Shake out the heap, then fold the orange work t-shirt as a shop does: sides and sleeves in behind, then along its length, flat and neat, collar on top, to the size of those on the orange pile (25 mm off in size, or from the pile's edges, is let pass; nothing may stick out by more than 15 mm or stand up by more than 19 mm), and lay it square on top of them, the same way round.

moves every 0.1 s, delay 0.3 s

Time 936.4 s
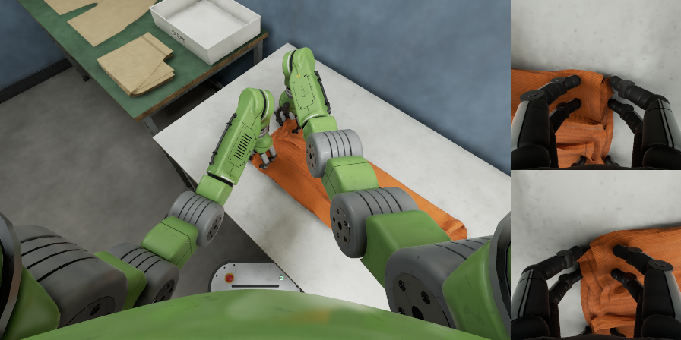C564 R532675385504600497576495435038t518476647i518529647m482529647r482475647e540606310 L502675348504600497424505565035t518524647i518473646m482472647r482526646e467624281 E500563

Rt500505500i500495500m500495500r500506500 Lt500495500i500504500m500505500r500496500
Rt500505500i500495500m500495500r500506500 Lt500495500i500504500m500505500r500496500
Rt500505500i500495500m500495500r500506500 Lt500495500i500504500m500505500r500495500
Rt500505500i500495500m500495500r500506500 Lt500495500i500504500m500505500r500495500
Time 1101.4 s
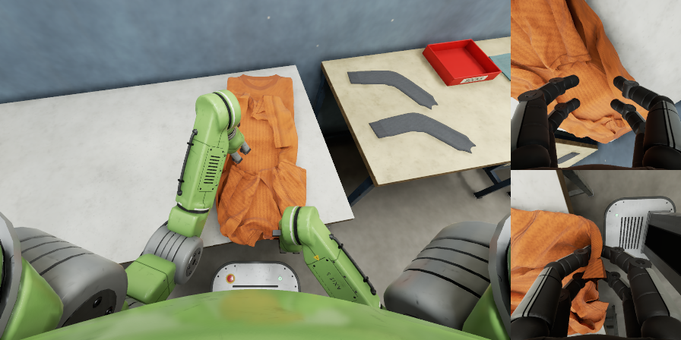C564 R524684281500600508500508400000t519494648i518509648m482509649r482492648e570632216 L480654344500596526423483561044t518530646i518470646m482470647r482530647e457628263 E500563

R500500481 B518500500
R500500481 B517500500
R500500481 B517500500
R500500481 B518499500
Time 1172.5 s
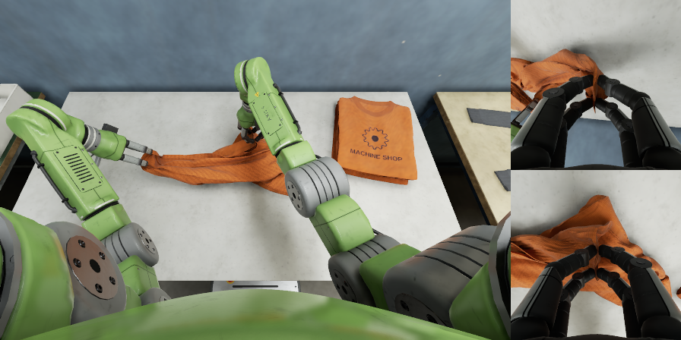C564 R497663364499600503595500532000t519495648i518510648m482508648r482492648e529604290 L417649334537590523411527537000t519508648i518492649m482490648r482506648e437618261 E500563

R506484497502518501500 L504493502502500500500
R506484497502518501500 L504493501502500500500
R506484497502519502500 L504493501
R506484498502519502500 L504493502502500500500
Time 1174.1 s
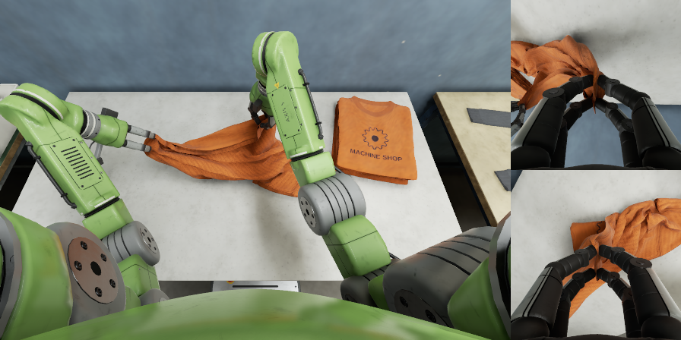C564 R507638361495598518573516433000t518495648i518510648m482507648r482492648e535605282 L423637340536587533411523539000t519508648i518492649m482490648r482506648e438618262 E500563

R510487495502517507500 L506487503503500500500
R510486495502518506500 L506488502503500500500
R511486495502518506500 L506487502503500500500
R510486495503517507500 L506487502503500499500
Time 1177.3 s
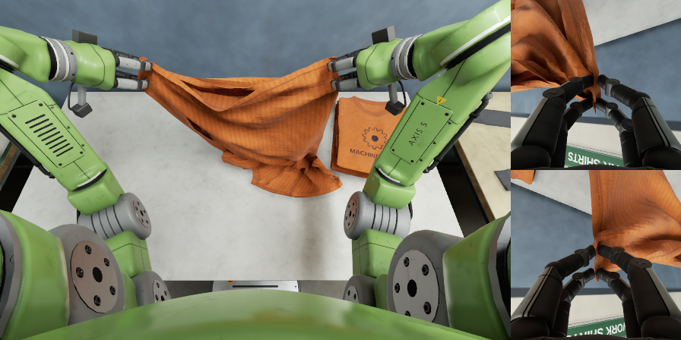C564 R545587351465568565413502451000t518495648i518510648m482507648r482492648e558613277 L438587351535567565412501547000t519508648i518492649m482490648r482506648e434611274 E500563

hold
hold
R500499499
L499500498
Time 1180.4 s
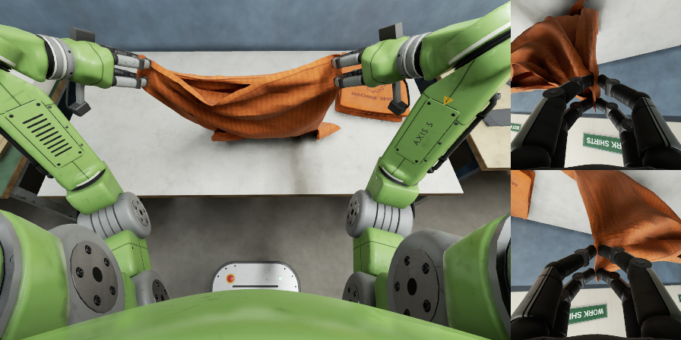C564 R546585351465567565412501453000t518495648i518510648m482507648r482492648e559613282 L438586351535567566412500547000t519508648i518492649m482490648r482506648e435610279 E500563

B439514499
B443513499
B449512499
B456510499
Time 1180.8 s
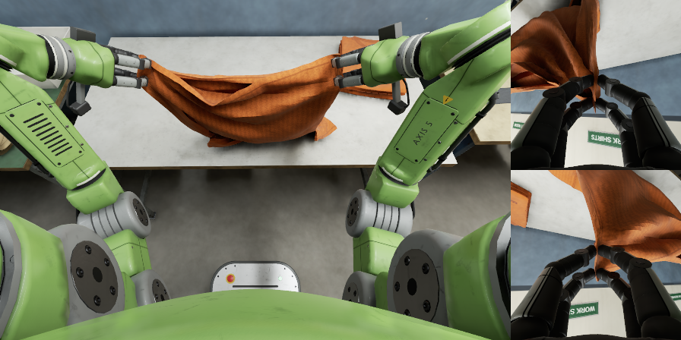C564 R546585351465567565412500453000t518495648i518510648m482507648r482492648e559613282 L438586351535567566412500547000t519508648i518492649m482490648r482506648e435610278 E500563

B463509499
B470507500
B478505500
B486503500
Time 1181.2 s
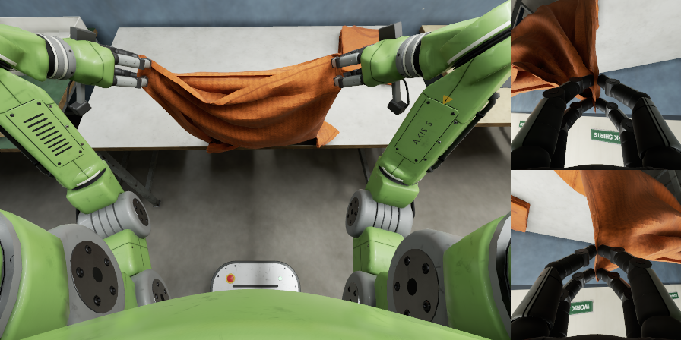C563 R546585351465567566412501453000t518495648i518510648m482507648r482492648e559613281 L438586351535567566412500547000t519508648i518492649m482490648r482506648e434610278 E500563

hold
hold
hold
hold
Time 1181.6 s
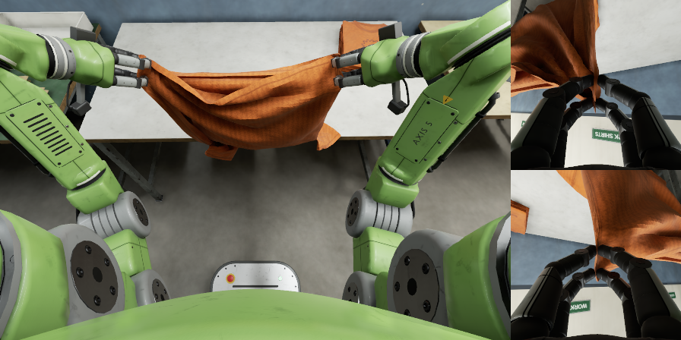C563 R546585351465567566412501453000t518495648i518510648m482507648r482492648e559613279 L438586351535567566412500547000t519508648i518492649m482490648r482506648e434610276 E500563

hold
hold
hold
hold
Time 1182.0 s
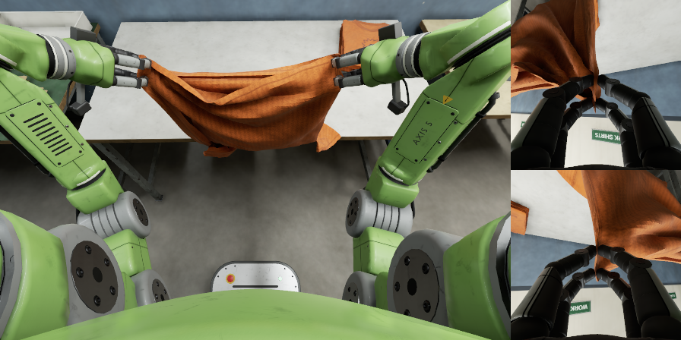C564 R546586351465567565412500453000t518495648i518510648m482507648r482492648e558613277 L438586351535567565412500547000t519508648i518492649m482490648r482506648e433610274 E500563

hold
hold
hold
hold
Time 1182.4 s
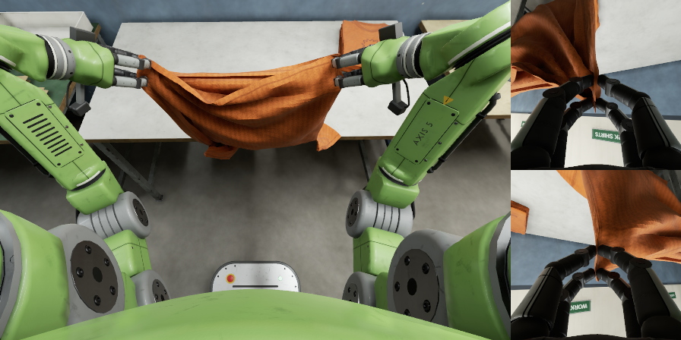C564 R546585351465567565412500453000t518495648i518510648m482507648r482492648e559613278 L438586351535567566412500547000t519508648i518492649m482490648r482506648e434610275 E500563

hold
hold
hold
hold
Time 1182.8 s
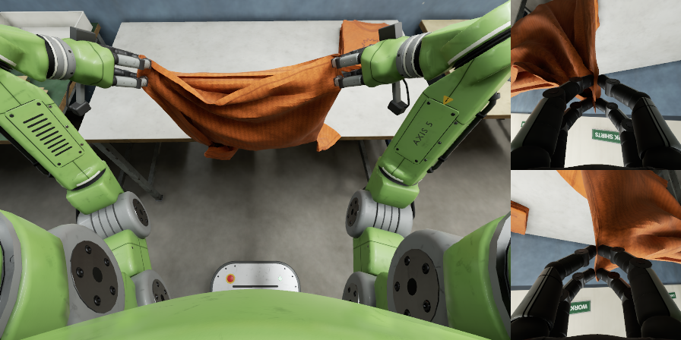C564 R546585351465567565412500453000t518495648i518510648m482507648r482492648e559613278 L438586351535567566412500547000t519508648i518492649m482490648r482506648e434610274 E500563

hold
hold
hold
hold
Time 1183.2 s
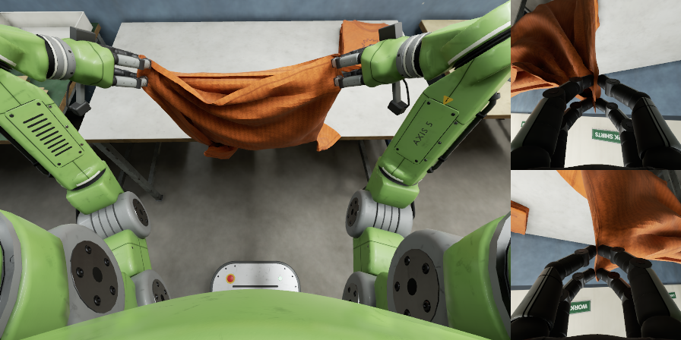C564 R546585351465567565412500453000t518495648i518510648m482507648r482492648e559613278 L438586351535567566412500547000t519508648i518492649m482490648r482506648e434610275 E500563

hold
hold
hold
hold
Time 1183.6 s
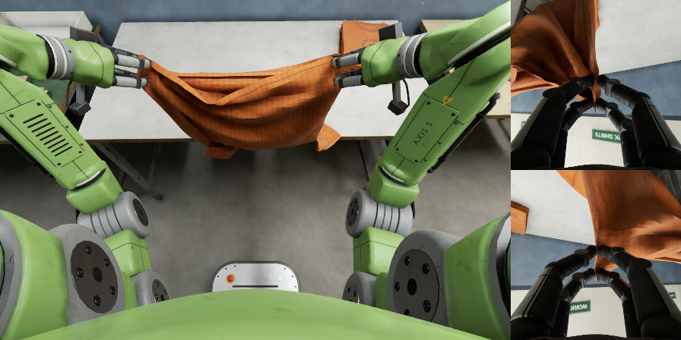C564 R546585351465567565412500453000t518495648i518510648m482507648r482492648e559613278 L438586351535567566412500547000t519508648i518492649m482490648r482506648e434610275 E500563

hold
hold
hold
R504492504501500500500 L499492503501500500500
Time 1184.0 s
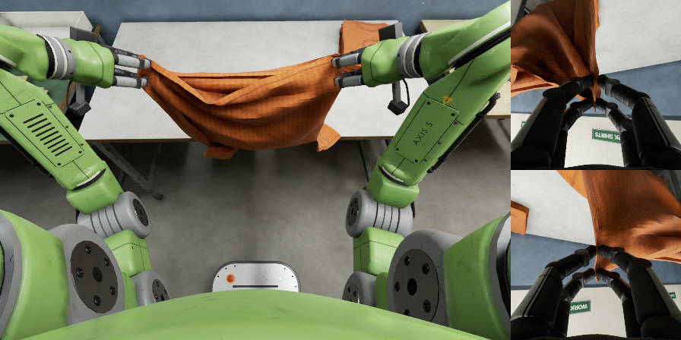C564 R546585351465567565412500453000t518495648i518510648m482507648r482492648e559613278 L438586351535567566412500547000t519508648i518492649m482490648r482506648e434610275 E500563

R507485509502500501500e506490511 L499485507502500499500
R509482512502500502500e508488514 L499481510502499499500
R509483513502499502500e509489515 L499481511502499499500
R510482512503499501500e509490516 L498481510503499499500
R510482512503500501500e509490516 L498481509
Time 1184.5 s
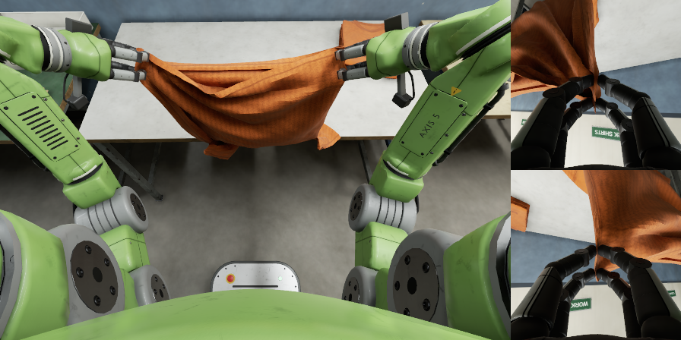C564 R547582354465566566412500453000t518495648i518510648m482507648r482492648e560611280 L438583353536565567412500547000t519508648i518492649m482490648r482506648e433609277 E500563

R509482511503500501500e509490516 L498481509502499499500
R508482510502500501500e509490515 L498481509502499499500
R506489506e505494510 L499489505502500500500
R502502501e500502500 L500502500501500501500
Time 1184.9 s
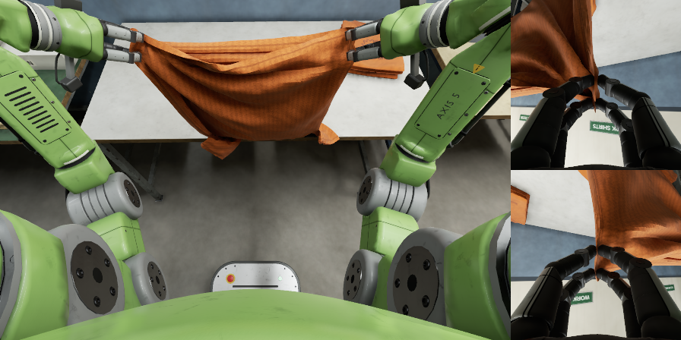C564 R551575359463563568412500452000t518495648i518510648m482507648r482492648e564607286 L437575358536563569411500546000t519508648i518492649m482490648r482506648e430605282 E500563

R500544492496500497500 L501544492496500503500
R499578486492500495500 L501579486491500504500
R499563487493500496500 L501564487493500504500
R500518495 L500518494498500502500
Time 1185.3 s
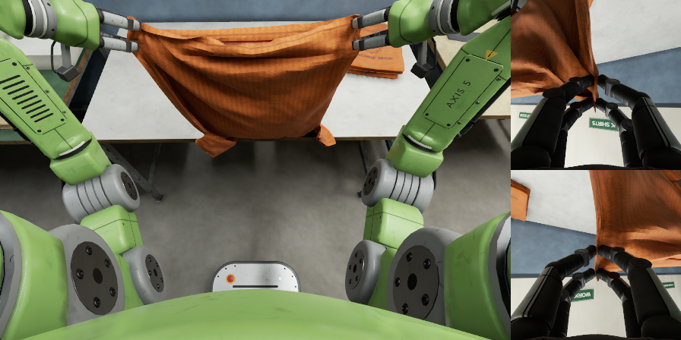C564 R553574361462562568412500452000t518495648i518510648m482507648r482492648e566604289 L437574360535563570411500546000t519508648i518492649m482490648r482506648e429602285 E500563

R502458506504500502500 L499457506504500498500
R502420513509500505500 L497420513508500496500
R502434509507500504500 L498434509507500497500
R501479501502500501500 L500479501
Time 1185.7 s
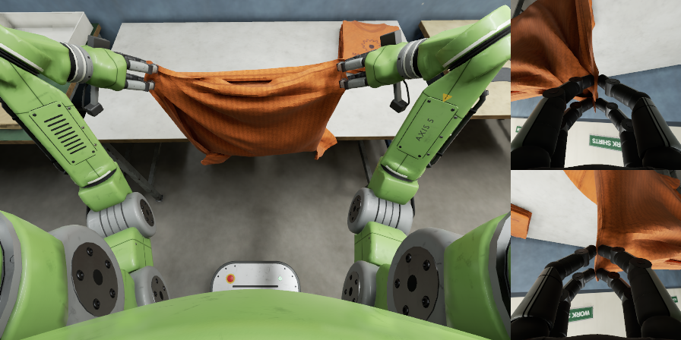C564 R552593359465569564413500452000t518495648i518510648m482507648r482492648e561616280 L437592357533568565411500546000t519508648i518492649m482490648r482506648e435614277 E500563

R499539491496500498500i500471485 L501539491496500502500
R499576484492500495500 L501577485492500505500
R499563486493500496500 L502563487493500504500
R500517495498500498500 L501517495498500501500
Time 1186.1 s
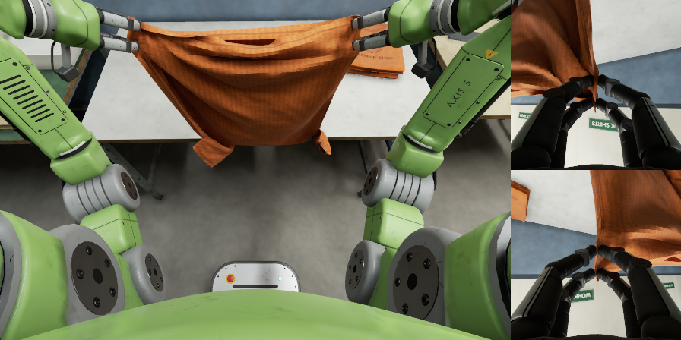C564 R553574361462563568413500451000t518495648i518510648m482507648r482492648e566604289 L437574359536563569411500546000t519508648i518492649m482490648r482506648e429602285 E500563

R502457507504500502500 L498457506504500498500
R502420514508500505500 L497420513508500496500
R502434510507500504500 L498434510507500497500
R501471502 L499471502
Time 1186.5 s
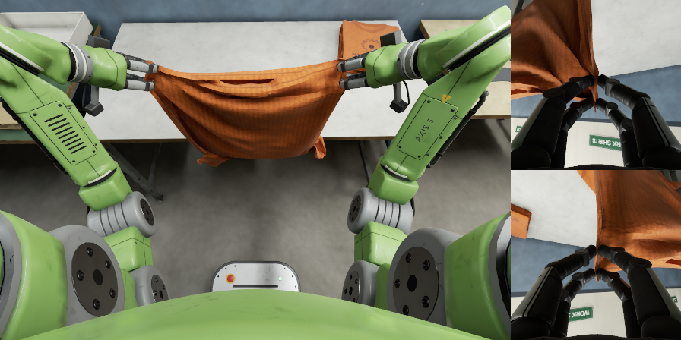C564 R552592359465568564413500451000t518495648i518510648m482507648r482492648e561616281 L437592357533568565411500546000t519508648i518492649m482490648r482506648e435615277 E500563

L500493497
hold
hold
hold
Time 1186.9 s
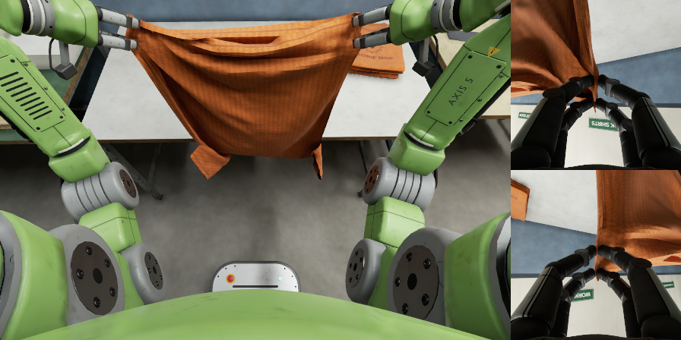C564 R553572362462562568413500451000t518495648i518510648m482507648r482492648e566603289 L437572360536562570411500546000t519508648i518492649m482490648r482506648e429602285 E500563

hold
hold
hold
hold
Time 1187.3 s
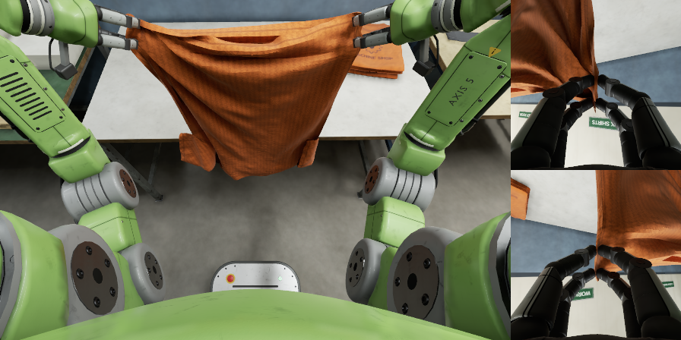C564 R553571362462562569413500451000t518495648i518510648m482507648r482492648e566603290 L437571360536562570411500546000t519508648i518492649m482490648r482506648e429602286 E500563

hold
hold
hold
hold
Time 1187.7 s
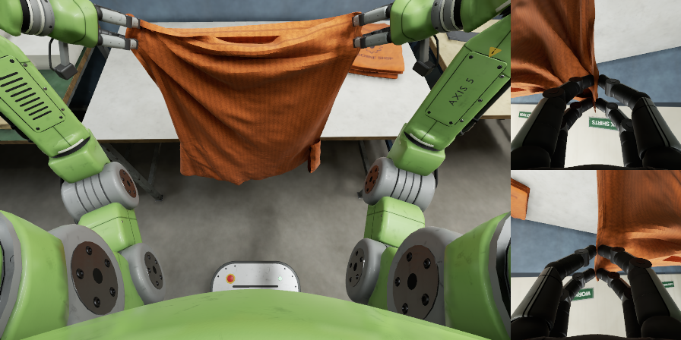C564 R553571362462562569413500451000t518495648i518510648m482507648r482492648e566603290 L437571360536562570411500546000t519508648i518492649m482490648r482506648e429602286 E500563

hold
hold
hold
hold
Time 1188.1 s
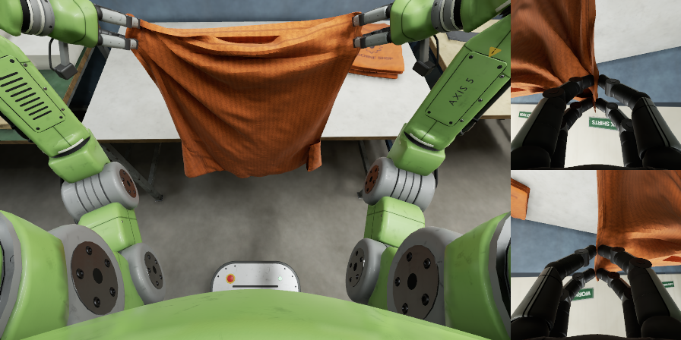C564 R553571362462562569413500451000t518495648i518510648m482507648r482492648e566603290 L437571360536562570411500546000t519508648i518492649m482490648r482506648e429602286 E500563

hold
hold
hold
hold
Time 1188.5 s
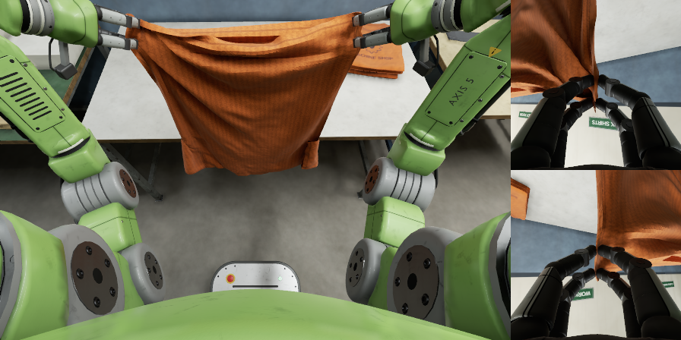C564 R553571362462562569413500451000t518495648i518510648m482507648r482492648e566603290 L437571360536562570411500546000t519508648i518492649m482490648r482506648e429602286 E500563

hold
hold
hold
hold
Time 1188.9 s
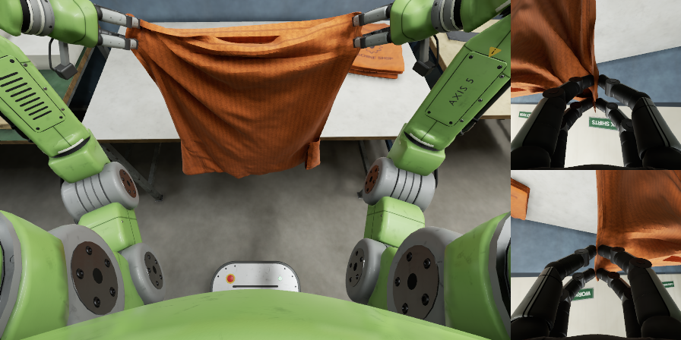C564 R553571362462562569413500451000t518495648i518510648m482507648r482492648e566603290 L437571360536562570411500546000t519508648i518492649m482490648r482506648e429602286 E500563

hold
hold
hold
hold
